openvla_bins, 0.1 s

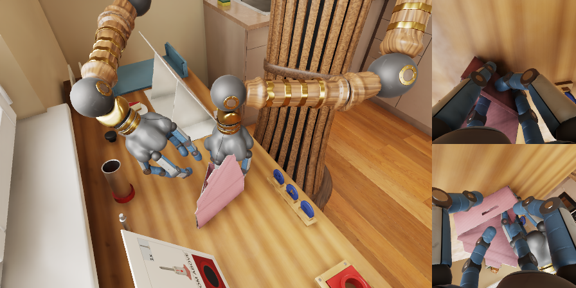R -85 46 716, 60 50 63, 77 -57 -27, 72, tips 0 -60 179, 35 0 178, -1 32 190, -34 0 179. L 39 87 794, 4 72 69, 49 -62 61, 1, tips 0 -8 162, 26 -7 189, 0 -29 185, -32 -2 189. Base. Camera 646, -4 -72 -69

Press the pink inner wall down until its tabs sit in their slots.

130 127 135 136 138 128 94 128 128 128 128 128 128 128 128 128 128 128 128 128 128 128 128 128 128 0 128 128 128 128 128 128 128 128 128 128 128 128 128 128 128
